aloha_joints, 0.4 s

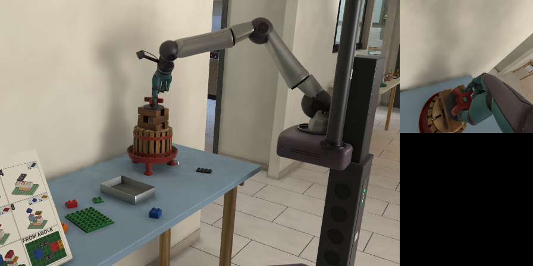R joints -20 43 24 65 -56 71 106, 649 255 296, 12 11 -99, 66 -75 0, 31, tips 14 15 125, 15 78 126, 6 43 74, -10 40 66, -21 39 60. Torso joints 675. Base. Camera -402 1540 620, 52 -81 -27, -83 -55 5
[-0.346, 0.749, 0.414, 1.129, -0.975, 1.246, 1.843, 0.32, 0.014, 0.015, 0.125, 0.015, 0.078, 0.126, 0.006, 0.043, 0.074, -0.010, 0.040, 0.066, -0.021, 0.039, 0.060, 0.675, 0.000, 0.000, 0.000]

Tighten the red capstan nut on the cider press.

[-0.339, 0.741, 0.416, 1.144, -0.977, 1.221, 1.828, 0.28, 0.022, 0.018, 0.125, 0.014, 0.076, 0.125, 0.006, 0.043, 0.074, -0.010, 0.040, 0.065, -0.021, 0.039, 0.059, 0.675, 0.000, 0.000, 0.000]
